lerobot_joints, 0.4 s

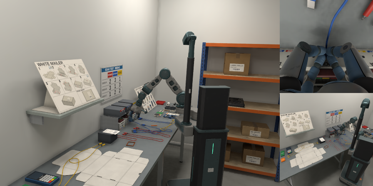R joints -50 -23 31 114 4 14 -36, 327 555 48, 17 33 -93, -31 91 26, 10, tips 0 -14 155, 11 0 155, 0 15 157, -16 0 157. Torso joints 585. Base. Camera -1760 816 731, 97 -15 -20, -15 -99 3
{"j1.pos": -49.8, "j2.pos": -22.6, "j3.pos": 30.7, "j4.pos": 113.6, "j5.pos": 4.0, "j6.pos": 14.3, "j7.pos": -35.8, "grip.pos": 6, "thumb_x.pos": 0.0, "thumb_y.pos": -13.9, "thumb_z.pos": 155.1, "index_x.pos": 11.2, "index_y.pos": 0.0, "index_z.pos": 155.0, "middle_x.pos": 0.0, "middle_y.pos": 15.1, "middle_z.pos": 156.6, "ring_x.pos": -16.4, "ring_y.pos": 0.0, "ring_z.pos": 157.1, "t1.pos": 584.5, "forward.pos": 0.0, "left.pos": 0.0, "turn_left.pos": 0.0}

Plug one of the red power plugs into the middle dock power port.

{"j1.pos": -49.7, "j2.pos": -22.7, "j3.pos": 30.3, "j4.pos": 114.0, "j5.pos": 3.9, "j6.pos": 14.3, "j7.pos": -35.9, "grip.pos": 15, "thumb_x.pos": 0.0, "thumb_y.pos": -22.0, "thumb_z.pos": 158.1, "index_x.pos": 20.8, "index_y.pos": 0.0, "index_z.pos": 157.7, "middle_x.pos": 0.0, "middle_y.pos": 22.0, "middle_z.pos": 157.4, "ring_x.pos": -20.9, "ring_y.pos": 0.0, "ring_z.pos": 157.1, "t1.pos": 584.5, "forward.pos": 0.0, "left.pos": 0.0, "turn_left.pos": 0.0}
